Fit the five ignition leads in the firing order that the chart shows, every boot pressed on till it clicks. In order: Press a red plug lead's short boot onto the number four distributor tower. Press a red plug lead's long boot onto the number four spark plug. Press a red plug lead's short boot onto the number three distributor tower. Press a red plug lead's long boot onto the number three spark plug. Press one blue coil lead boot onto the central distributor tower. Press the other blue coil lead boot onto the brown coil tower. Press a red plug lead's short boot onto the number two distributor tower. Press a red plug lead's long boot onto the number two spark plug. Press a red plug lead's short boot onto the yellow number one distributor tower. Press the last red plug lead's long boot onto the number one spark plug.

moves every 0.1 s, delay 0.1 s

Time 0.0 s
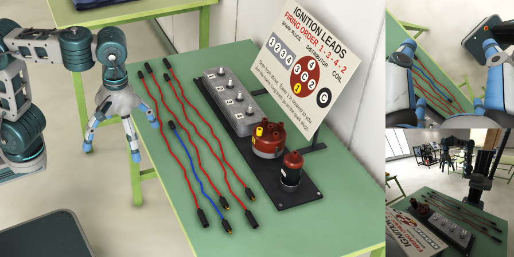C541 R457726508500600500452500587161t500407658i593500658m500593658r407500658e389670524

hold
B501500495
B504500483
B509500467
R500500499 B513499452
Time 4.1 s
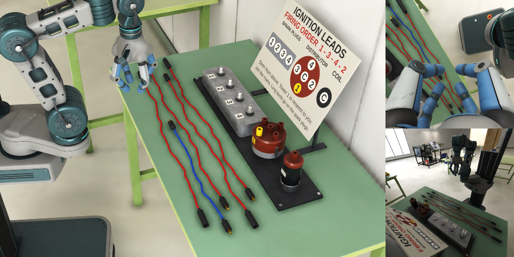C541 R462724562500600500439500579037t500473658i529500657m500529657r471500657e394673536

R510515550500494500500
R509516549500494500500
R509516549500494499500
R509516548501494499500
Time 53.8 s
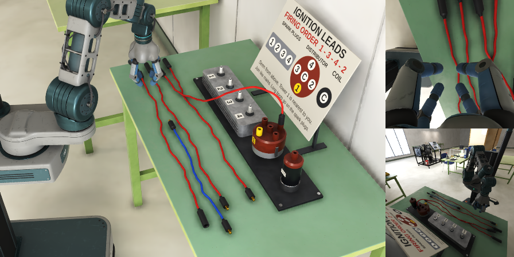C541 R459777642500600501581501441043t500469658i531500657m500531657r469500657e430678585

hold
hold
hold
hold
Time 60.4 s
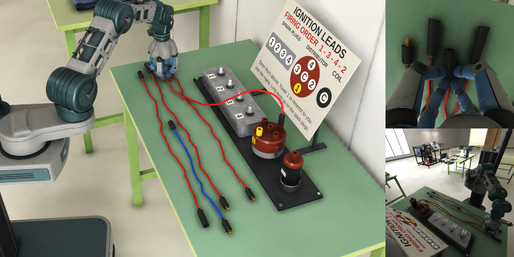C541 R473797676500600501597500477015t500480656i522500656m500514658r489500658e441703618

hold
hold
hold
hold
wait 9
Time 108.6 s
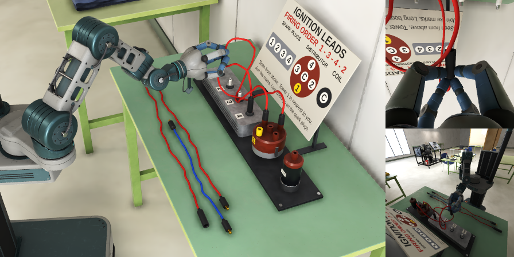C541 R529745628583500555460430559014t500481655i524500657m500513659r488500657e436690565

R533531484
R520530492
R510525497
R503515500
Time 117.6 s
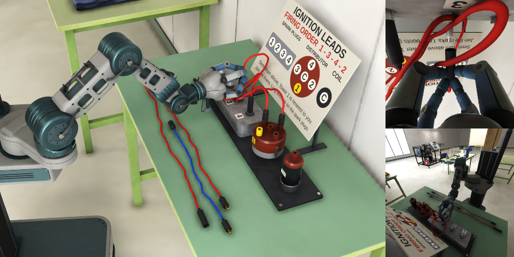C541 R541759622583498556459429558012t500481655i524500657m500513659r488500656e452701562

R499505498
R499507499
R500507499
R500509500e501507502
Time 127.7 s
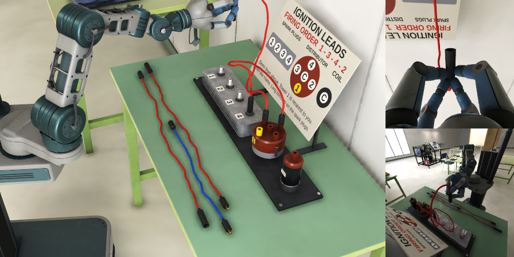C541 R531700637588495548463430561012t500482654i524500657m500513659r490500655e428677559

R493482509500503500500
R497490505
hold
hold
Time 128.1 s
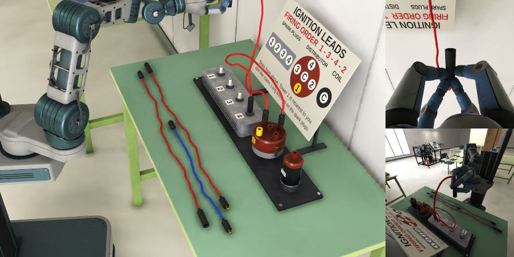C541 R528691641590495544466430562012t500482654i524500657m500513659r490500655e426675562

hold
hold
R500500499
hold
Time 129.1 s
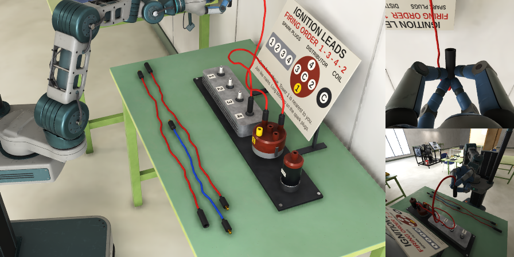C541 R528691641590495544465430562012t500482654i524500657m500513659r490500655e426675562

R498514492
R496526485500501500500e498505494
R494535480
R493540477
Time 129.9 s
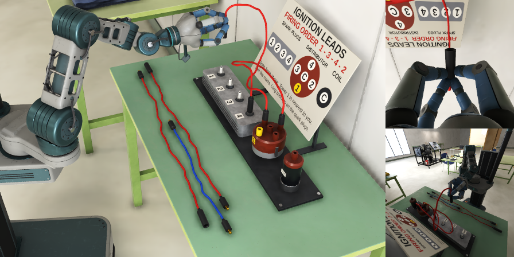C541 R524715627590495543466430563012t500482654i524500657m500513659r490500655e426679560

R494541478
R495542481
R497543486500501500500
R498545491
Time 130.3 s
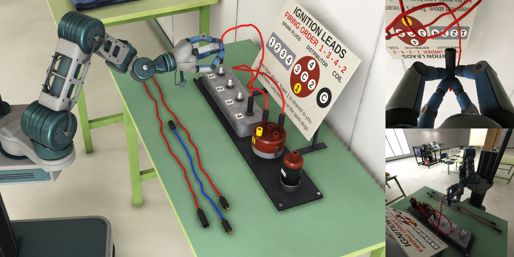C541 R522733618590495542467430563012t500482654i524500657m500513659r491500655e428686564

R500546493500501499500
R507540497500502499500
R517531503
R530520509e523519508
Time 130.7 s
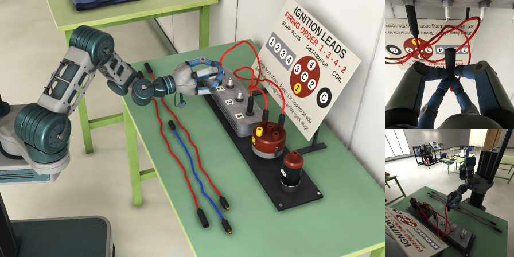C541 R522752615591495541467430564012t500482654i524500657m500513659r491500655e432702572

R539511514
R537504513
R528502511
R515500506
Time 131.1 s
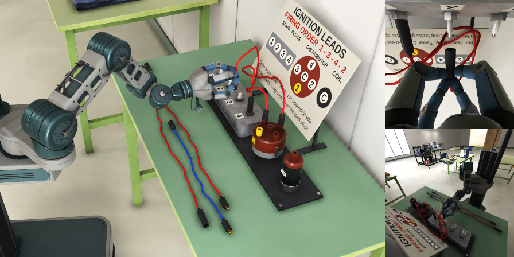C541 R537758620591494540467430563012t500482654i524500657m500513659r491500655e443708576

R506500502500500501500
hold
hold
hold
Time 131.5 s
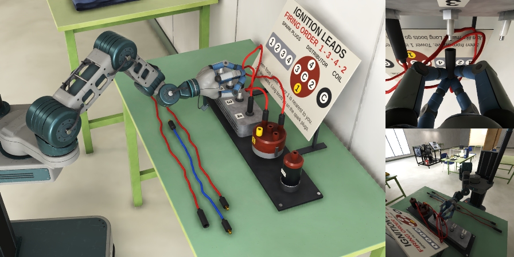C541 R541758622591494540468430563011t500482654i524500657m500512659r491500655e446708577

hold
hold
hold
hold
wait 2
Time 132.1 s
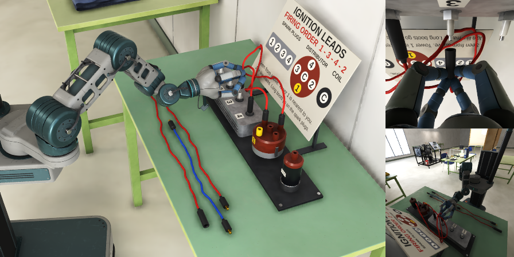C541 R541758622591495540468430563011t500482654i524500657m500512659r491500655e446708577

hold
hold
hold
hold
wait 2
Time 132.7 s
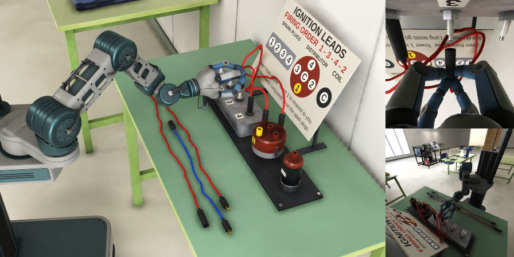C541 R541758622591495540468430563011t500482654i524500657m500512659r491500655e446708577

hold
hold
hold
hold
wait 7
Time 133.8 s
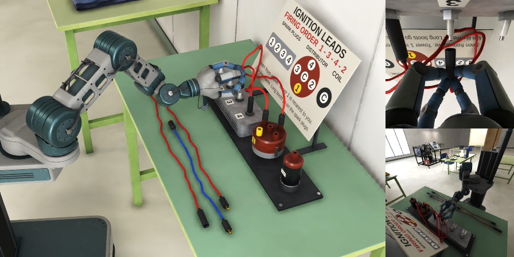C541 R541758622591495540468430563012t500482654i524500657m500513659r491500655e446708577

hold
hold
hold
hold
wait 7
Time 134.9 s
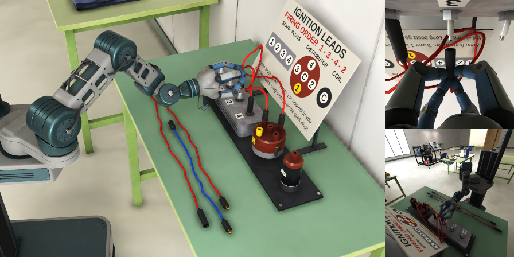C541 R541758622591495540468430563012t500482654i524500657m500513659r491500655e446708577

hold
hold
hold
hold
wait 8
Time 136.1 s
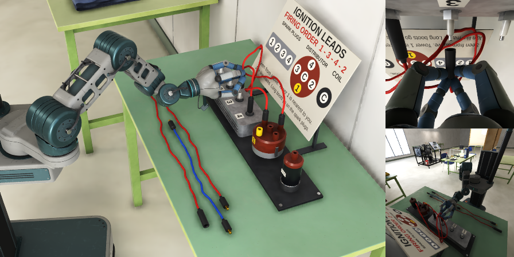C541 R541758622591495540468430563012t500482654i524500657m500513659r492500654e446708577

hold
hold
hold
hold
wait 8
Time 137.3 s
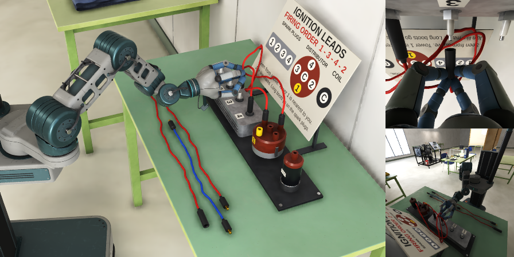C541 R541758622591495540468430563012t500482654i524500657m500513659r492500654e446708577

hold
hold
hold
hold
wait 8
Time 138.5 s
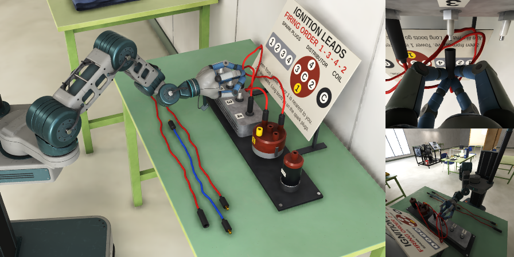C541 R541758622591495540468430563012t500483654i524500657m500513659r492500654e446708577

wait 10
R498501499
R497503499501500499500
R498505499
R500506500
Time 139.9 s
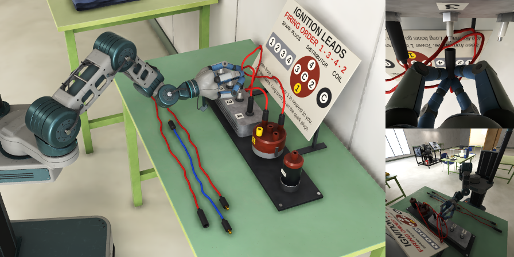C541 R540759622591494540467430563012t500483654i524500657m500513660r492500654e446709577

R500506501
R500507500
R500509499
R500510499
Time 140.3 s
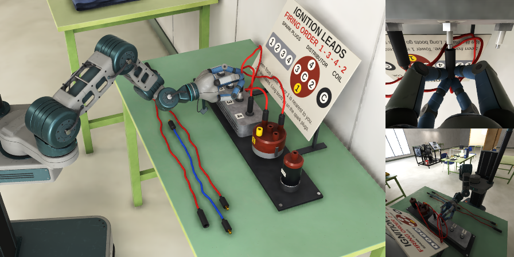C541 R540763622591493540467429563012t500483654i524500657m500513660r492500654e446713578

R499512500
R499512499
R499512499
R500514499
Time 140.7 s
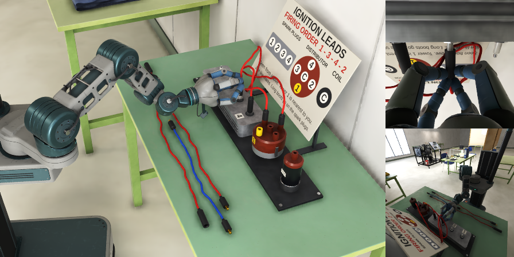C541 R540766622591493540467430563012t500483654i524500657m500513660r492500654e447716579

R500515499
R500517499
R500516499
hold
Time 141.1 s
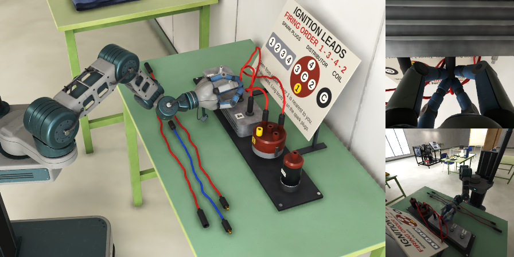C541 R540769621591491540466430562012t500483654i524500657m500513660r492500654e447721580

hold
R501507500
R501503500
R501500500
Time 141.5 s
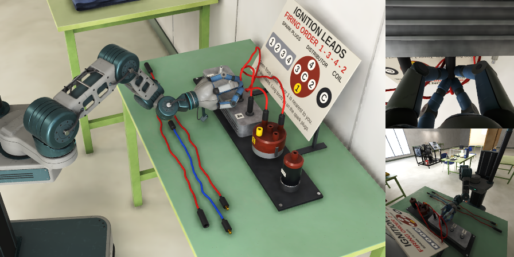C541 R540769621591492540466429562012t500483654i524500657m500513660r492500654e447721580

R500497500
R500496500
hold
R500497500
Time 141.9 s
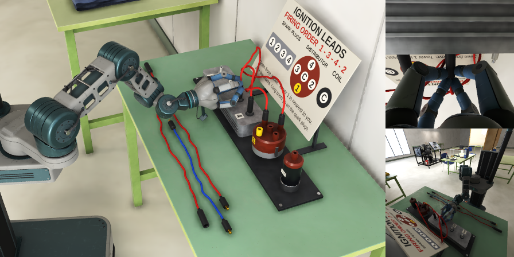C541 R540769621591494540468429563012t500482654i524500657m500513660r492500654e447718579

hold
R500498500
R500501500
R500504500t500516491m500463472r527500480
Rt500510495i476500486m500474481r517500488
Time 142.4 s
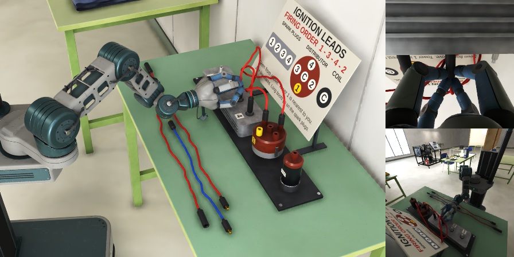C541 R540769621591493540467429563012t500483654i524500657m500513660r492500654e447719579

R500504500t500497501i493500496m500498494r495500499
Rt500488503i505500500m500515498r479500503
Rt500487504i506500501m500517498r477500504
Rt500487504i507500501m500517500r480500504
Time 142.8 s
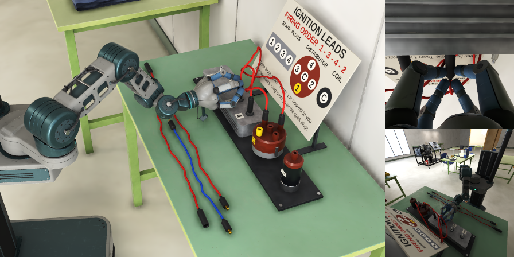C541 R540770622591493540467429563032t500473657i527500657m500524657r477500656e447720580

Rt500495501i505500501m500508500r492500501
Rt500499500i501500500m500502500
Rt500502499m500499500
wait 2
R488499494t500502499i496500499m500497499r503500499
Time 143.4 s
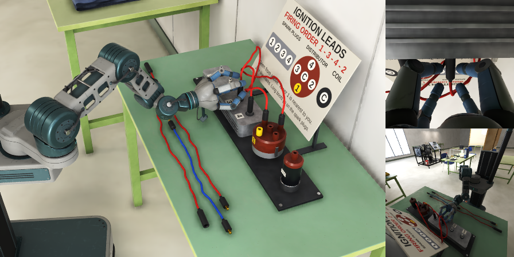C541 R540770621591493540467429563043t500469657i531500658m500531657r469500657e447720580

R475497488500500501500t500508497i486500495m500487495r513500495
R466491482499503506500t500502500i495500499m500496499r504500499
R464486479498507511500t500508497i487500494m500487495r513500495
R468481477498512518500t500499501i500500501m500501501r499500501
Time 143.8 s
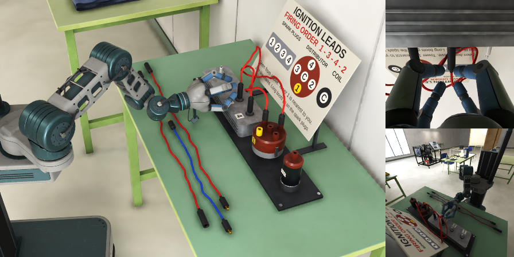C541 R531769617592497539471429564030t500474656i522500655m500523655r477500655e440715577

R474480474499516523500t500506498i491500497m500491497r509500497
R479481471500517526500t500498501i504500502m500504502r496500502
R483481467500517527500t500497502i509500503m500507503r493500503
R486480462501518527500m500509504r491500504
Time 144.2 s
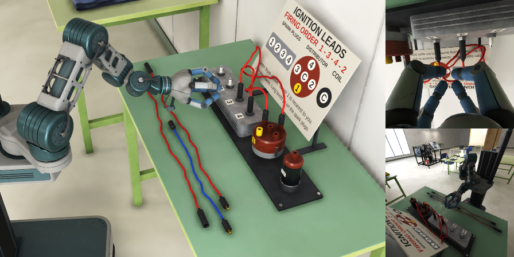C541 R519761605594526520507426567022t500477655i517500654m500518653r482500653e427690568

R489481459503518527500
R493482454504519527500
R496483450505519526500i501500501
R499485446507519525500
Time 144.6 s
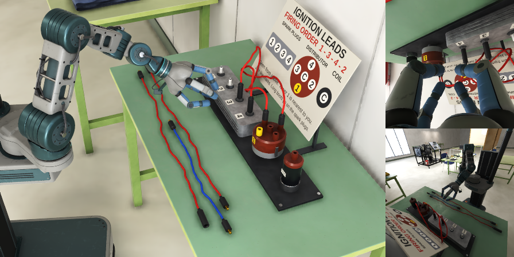C541 R514754586580560498550435557035t500473657i527500657m500527657r473500657e420676550

R501487443508519525500
R504491440508519524500
R506495438509519523500e519507483
R508500437510519523500
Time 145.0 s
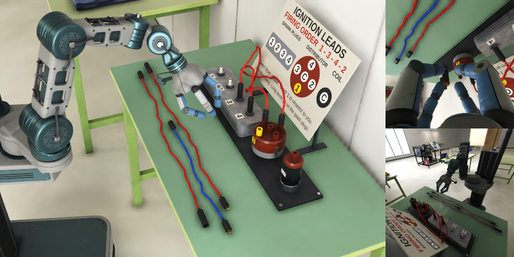C541 R514750562551585487583455533035t500473657i528500658m500527657r473500657e421673539

R509505435511519522500
R511511437511519521500
R511516439511520519500
R510523442509520514500
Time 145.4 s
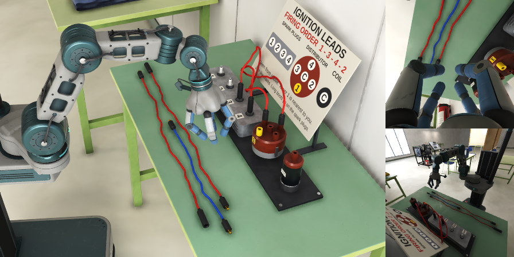C541 R517752535517598491599483502035t500473657i528500658m500527657r473500657e436679532

R509531446506520508500
R508539453503519504500
R507545461501517501500e515524478
R505547473500511499500
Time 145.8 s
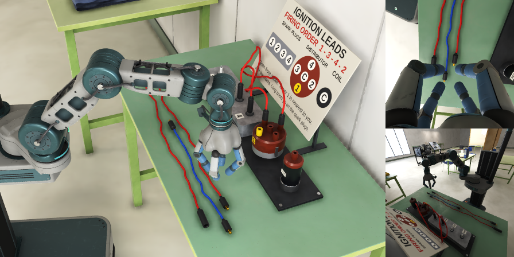C541 R521765512500600499596500471035t500473657i528500658m500527657r473500657e450690520

R503544483500506499500
R502535492
R502525498
R500512500
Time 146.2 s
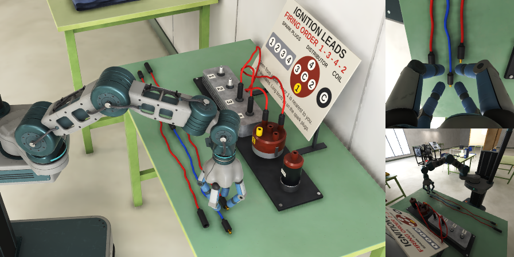C541 R523783504499600500592501460035t500473657i528500658m500527657r473500657e454698515

hold
R500500501
R500500500
R500502500i499500500
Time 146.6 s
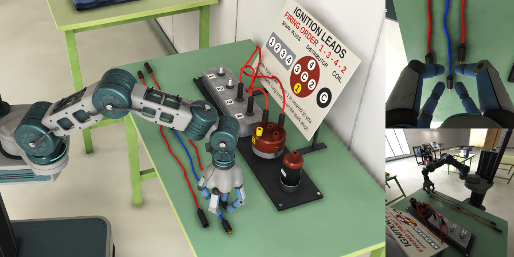C541 R523787504500600499592500461035t500473657i528500658m500527657r473500657e455699515

R500510498t500504499i493500498m500494498r506500498
R500519498501500500500t500502500i497500500m500498500r502500500
R500522498t500504498i493500497m500493497r507500497
R500519499t500499501i501500501m500501501r498500501
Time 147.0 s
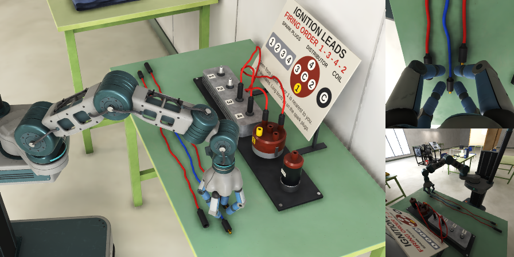C541 R523791503500600500592500461030t500475657i524500657m500524657r476500656e456701514

R500514500t500503499i495500498m500495498r505500498
R500510501t500506498i490500496m500491497r509500497
Rt500499501i502500501m500502501r498500501
R500501500
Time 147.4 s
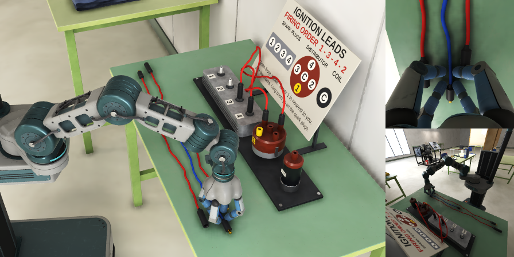C541 R523798503500600500592500461022t500479656i519500655m500520655r480500655e457703514

Rt500500502i502500503m500501503r499500503
Rt500502501m500498501r502500501
Rt500504501i496500501m500496501
Rt500505500i495500500m500495500r504500500
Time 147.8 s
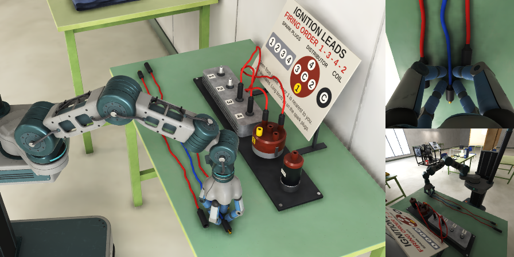C541 R523797503500600500592500461023t500479657i520500657m500521657r479500657e457703514

Rt500505500i495500500m500495500r504500500
Rt500505500i495500500m500495500r504500500
Rt500505500i495500500m500495500r504500500
Rt500506500i494500500m500494500r505500500
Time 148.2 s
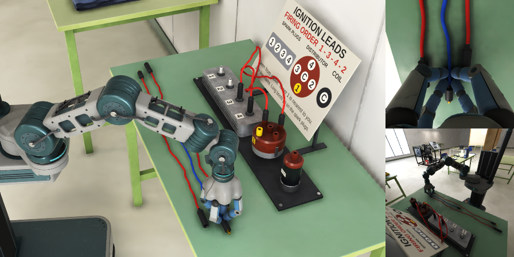C541 R523797503500600500592500461014t500484658i516500658m500517658r482500658e457703514

Rt500503499i493500499m500493499r506500499
Ri492500499m500492499r507500499
Rt500504498i495500498m500495498r504500498
Rt500513493i483500490m500483490r516500491
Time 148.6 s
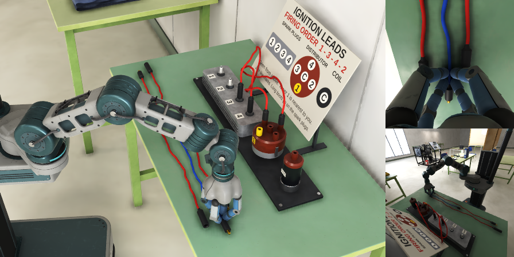C541 R523797503500600500592500461012t500484659i515500660m500515660r483500659e457703514

Rt500522488i470500480m500470480r529500481
Rt500527483i462500472m500462472r537500473
Rm500465474r535500475
hold
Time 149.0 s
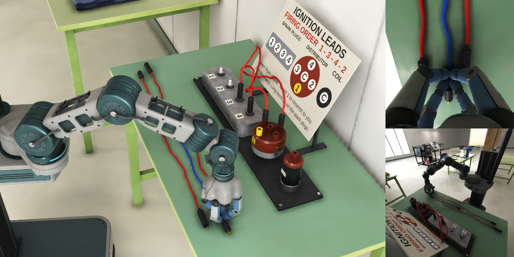C541 R523797503500600500592500461007t500486658i512500658m500512658r485500658e457703514

hold
hold
R499489499501500499500
R499475499503500497500
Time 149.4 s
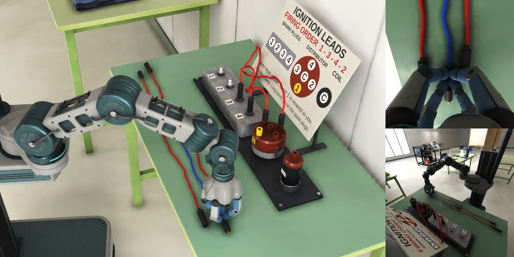C541 R523797503500600501592500461007t500486658i512500658m500512658r486500657e457703514

R499460499508500491500
R498452499513500484500e463475475
R498448499518500479500
R497448501521500477500
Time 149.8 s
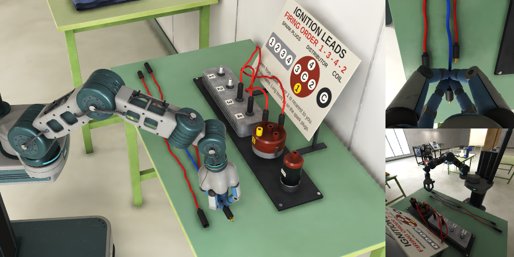C541 R523779503517598514591490460007t500486658i512500658m500511658r486500657e447695508

R499452505522500476500
R499457508523500476500
R500462513524502477500
R502467517525505479500
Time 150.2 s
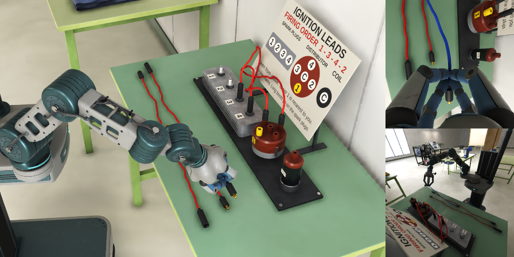C541 R523759507548577541584473453006t500486658i512500658m500511658r486500657e431688497

R504474520526510483500
R505479522527513487500
R506484525528513489500
R508487528529512490500
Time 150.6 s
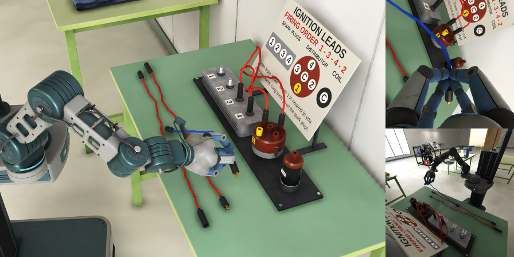C541 R526748516570546555569477431006t500486658i512500658m500511658r486500657e425686494

R510489531530510490500e511513500
R512491535530509490500
R516493541529510494500
R522494548529510499500
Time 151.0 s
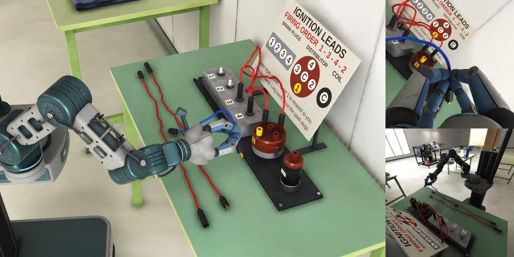C541 R530742530582512556556503417006t500486658i512500658m500511658r486500658e429690495

R527495554528509505500
R532498554527509510500
R537501552526509512500
R539505549526509513500r535500475
